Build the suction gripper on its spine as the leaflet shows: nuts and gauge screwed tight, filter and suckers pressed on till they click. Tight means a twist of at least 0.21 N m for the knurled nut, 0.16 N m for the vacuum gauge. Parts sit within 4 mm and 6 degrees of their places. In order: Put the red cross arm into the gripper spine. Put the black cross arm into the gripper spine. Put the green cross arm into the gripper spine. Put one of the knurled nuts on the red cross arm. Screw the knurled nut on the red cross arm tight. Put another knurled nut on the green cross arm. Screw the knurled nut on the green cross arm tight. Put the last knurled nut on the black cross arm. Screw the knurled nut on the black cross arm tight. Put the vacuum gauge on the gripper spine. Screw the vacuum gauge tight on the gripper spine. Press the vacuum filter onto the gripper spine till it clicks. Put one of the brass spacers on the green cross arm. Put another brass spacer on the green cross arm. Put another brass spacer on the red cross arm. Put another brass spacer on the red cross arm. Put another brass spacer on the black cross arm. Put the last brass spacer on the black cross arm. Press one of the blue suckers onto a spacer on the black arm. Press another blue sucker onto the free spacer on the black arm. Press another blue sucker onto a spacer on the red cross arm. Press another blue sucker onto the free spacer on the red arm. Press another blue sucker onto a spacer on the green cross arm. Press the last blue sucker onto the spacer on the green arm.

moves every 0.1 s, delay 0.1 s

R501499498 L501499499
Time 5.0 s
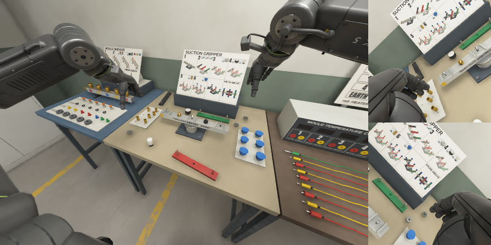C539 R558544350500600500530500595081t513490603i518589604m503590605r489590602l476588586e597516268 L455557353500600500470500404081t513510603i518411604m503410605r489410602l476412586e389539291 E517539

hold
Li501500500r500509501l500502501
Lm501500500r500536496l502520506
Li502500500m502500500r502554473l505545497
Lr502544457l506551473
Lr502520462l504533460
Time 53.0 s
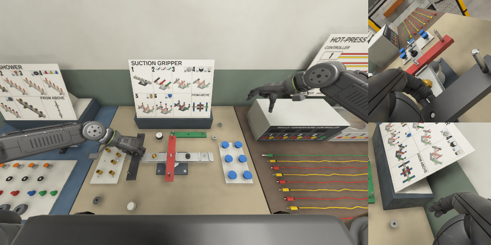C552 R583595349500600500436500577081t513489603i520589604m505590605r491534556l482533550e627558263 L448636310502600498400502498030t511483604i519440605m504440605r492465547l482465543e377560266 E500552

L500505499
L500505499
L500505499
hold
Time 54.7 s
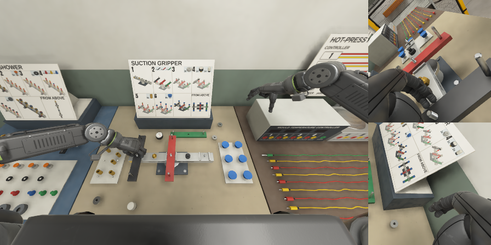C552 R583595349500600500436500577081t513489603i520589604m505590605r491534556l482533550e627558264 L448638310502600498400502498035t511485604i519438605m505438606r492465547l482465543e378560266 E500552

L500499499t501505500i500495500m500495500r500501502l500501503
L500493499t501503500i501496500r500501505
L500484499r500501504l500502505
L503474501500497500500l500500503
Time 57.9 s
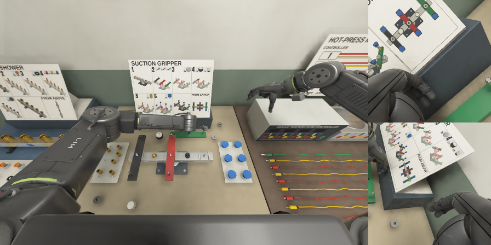C552 R583595349500600500436500577081t513489603i520589604m505590605r491534556l482533550e626558265 L510647354500600502500502400041t512488604i520433605m506437605r491466555l482467550e438580312 E500552

Lm499493500
hold
Lm500492500
L496510503496500500500m500492500
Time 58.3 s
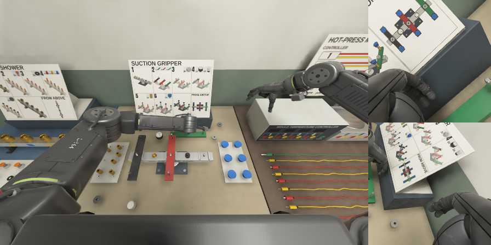C552 R583595350500600500436500577081t513489603i520589604m505590605r491534556l482533550e626559265 L510647354500600503500503400041t512488604i520433605m505436605r491466555l482467550e439581312 E500552

L494515504495500500500m500491500
L493523504494500500500
L492533505493500501500
L492542506491500501500e507514495
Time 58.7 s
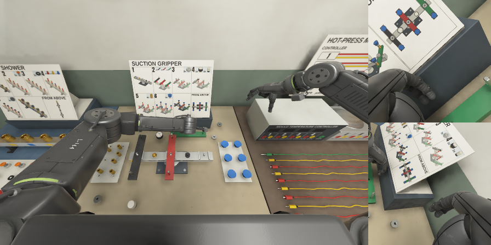C551 R583595350500600501436499577081t513489603i520589604m505590605r491534556l482533550e626559267 L510648355501600505500505400044t512488604i520433605m506430605r491466555l482467550e439582313 E500552

L495542507e509514495
L495533506t500495500i500505500m500501500e508510496
L495527504m500505500
L495519504t500495500i500505500m500505500
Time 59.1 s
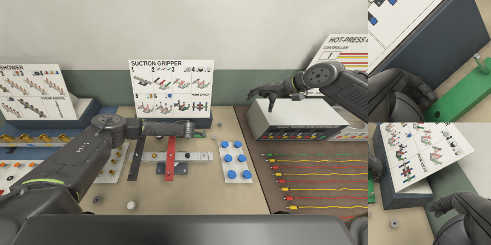C552 R583595350500600500436500577081t513489603i520589604m505590605r491534556l482533550e626558265 L508660354500600500500500400036t512486605i520435606m505439605r491466555l482467550e441586309 E500552

L496516502t500495500i500506500m500498501
Lt501500500i500506500
Li500506500m500495502
Lt500497500i500501500m500498502
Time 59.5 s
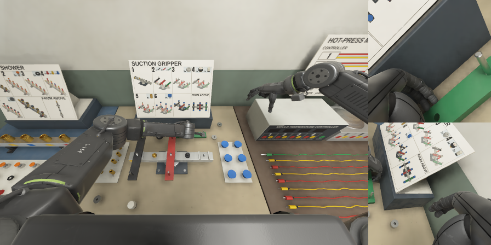C551 R583595350500600500436499577081t513489603i520589604m505590605r491534556l482533550e626559266 L509661355500600501500501400031t512486605i520442606m505443603r491466555l482467550e442587310 E500552

Lt501486497i499506498m500502500r500500499l500500499
Lt502475494i498511497m500507499r500500497l501500498
Lt503468489i498515495m500511497
Lt503473492i499512496m500509498l501499498
Lt502479494i499508497m500507498r500500498l501500498
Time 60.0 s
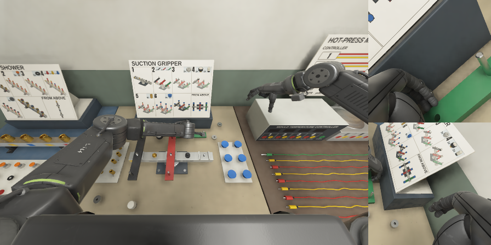C551 R583595350500600500436499577081t513489603i520589604m505590605r491534556l482533550e626559266 L509661355500600500500500400023t512480604i519447604m505444603r492466553l482467548e442587310 E500552

L496513501t502478493i499508498m499508498r500500498l500500498
L498507499t503477492r500500498l500500498
L499498498t503476492i499509497m499509497r500500498l500500498
L503484493t503475491i499510497m500510497r500500498l500499498
L507470488497501500500t503474490r500499498
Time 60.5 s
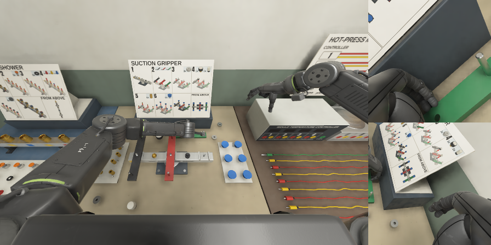C552 R583595349500600500436500577081t513489603i520589604m505590605r491534556l482533550e626558264 L509660353500600499500499400022t512480604i519446604m505444604r492466550l482467545e441587308 E500552

L512455482498503500500e496478508
L514450478499506500500t504475491i499511496m499512495r500499498l500499499e496475509
L513454480499512500500e494475508
L511464484499518500500r500499499e491479506
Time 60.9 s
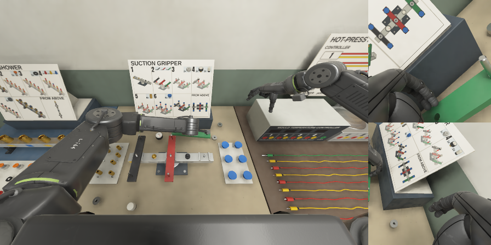C552 R583595348500600500436500577081t513489603i520589604m505590605r491534556l482533550e626558263 L513647348500600497496497400022t510478603i519446605m506442605r492465548l482466544e440581310 E500552

L508472487499523500500e488481504
L507477488499525499500e487483503
L506479486499525499500e487484502
L506480485500525499500e487486501
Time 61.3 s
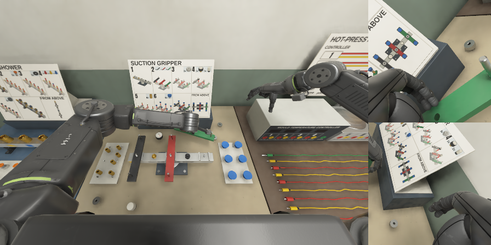C552 R583595349500600500436500577081t513489603i520589604m505590605r491534556l482533550e626558263 L516637343500600497472497404022t510478603i520446605m506442605r492464547l482465543e436575311 E500552

L506482484500525499500e489485501
L506484483500525499500
L505486483500525499500
L505487482500525499500
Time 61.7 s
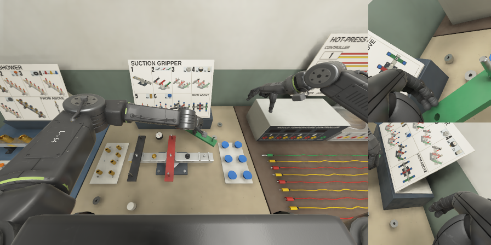C552 R583595349500600500436500577081t513489603i520589604m505590605r491534556l482533550e626558263 L519632338500600497446497416022t510478603i520446605m506442605r492464547l482465543e432570312 E500552

L505489481500525499500
L505491480500525499500
L504494478499525499500
L504495478499525499500e498489501
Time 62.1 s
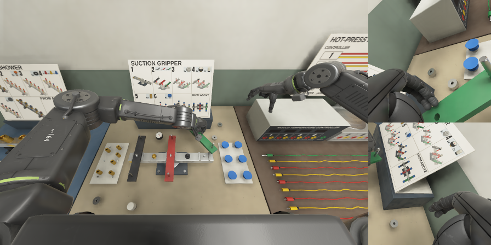C552 R583595349500600500436500577081t513489603i520589604m505590605r491534556l482533550e626558263 L521629332500600497424498435022t510478603i520446605m506442605r492464547l482465543e430566312 E500552

L504497477500525500500e501487502
L503499477500524500500
L503500476500525499500
L503501476499525499500
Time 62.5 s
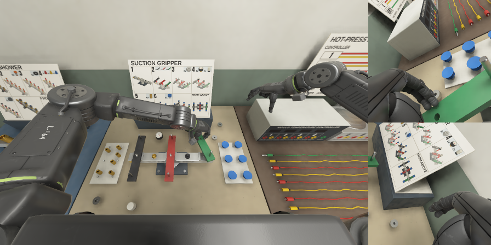C552 R583595349500600500436500577081t513489603i520589604m505590605r491534556l482533550e626558263 L522628325499600497409498459022t510478603i520446605m506442605r492464547l482465543e429562312 E500552

L504502476500524499500
L504502475500523499500
L503503476500521499500
L502503478499518499500
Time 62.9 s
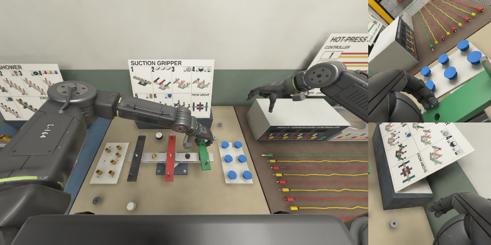C552 R583595349500600500436500577081t513489603i520589604m505590605r491534556l482533550e626558263 L524629317500600497401499485022t510478603i520446605m506442605r492464547l482465543e430561313 E500552

L501504482499513500500e506500501
L502504485500509500500e505501501
L501503490e505501501
L500502494500502500500e503500501
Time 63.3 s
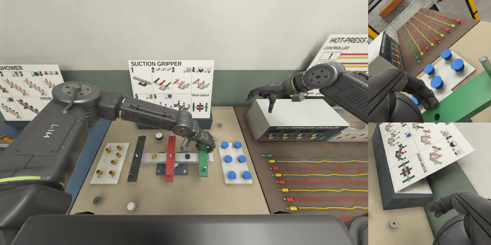C552 R583596349500600500436500577081t513489603i520589604m505590605r491534556l482533550e626558263 L525631312500600497400500500022t510478603i520446605m506442605r492464547l482465543e432561313 E500552

hold
hold
hold
L499501498500499500500
L500501496501496499500
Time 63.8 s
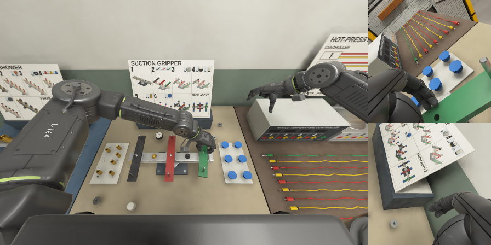C552 R583595349500600500436500577081t513489603i520589604m505590605r491534556l482533550e626558263 L525631311500600496400500501022t509479603i520446605m506443605r492464547l482465543e432560313 E500552

L501500494502493498500
L502499492503490497500
L502499492503489496500
L502500494502491497500
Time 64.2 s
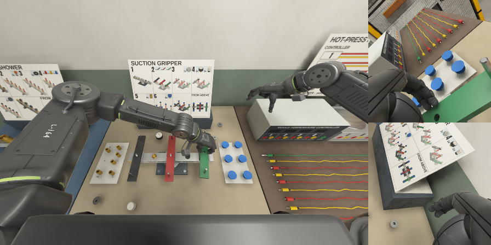C552 R583595349500600500436500577081t513489603i520589604m505590605r491534556l482533550e627558263 L525631310502600498400501495022t509479604i520446605m506443605r492464547l482465543e431562313 E500552

L500503497
L499504498
L499505499
L499505499
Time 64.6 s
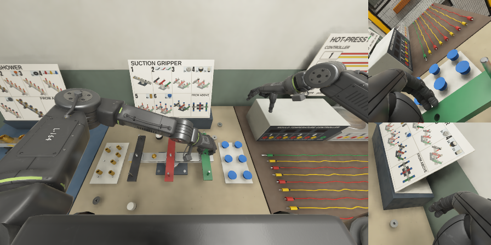C552 R583595349500600500436500577081t513489603i520589604m505590605r491534556l482533550e626558263 L526632309504600500401504488022t510479604i520446605m506443605r492464547l482465543e430566312 E500552

L499505499
L499505498
L499505498
L499506498
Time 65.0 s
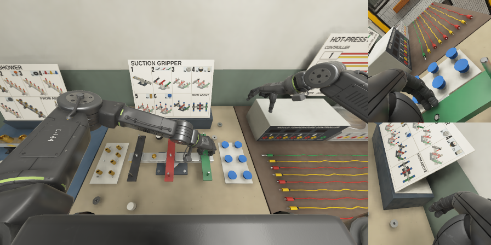C552 R583595349500600500436500577081t513489603i520589604m505590605r491534556l482533550e626558263 L526634309504600500401504487022t510479604i520446605m506443605r492464547l482465543e430567312 E500552

L499506499
L499498499
hold
hold
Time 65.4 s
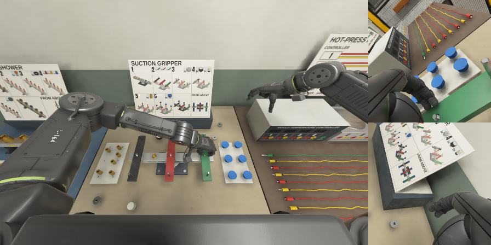C552 R583595349500600500436500577081t513489603i520589604m505590605r491534556l482533550e627558263 L526635309504600500401504488022t509479603i520446605m506442605r492464547l482465543e430568312 E500552

hold
hold
hold
L499499498
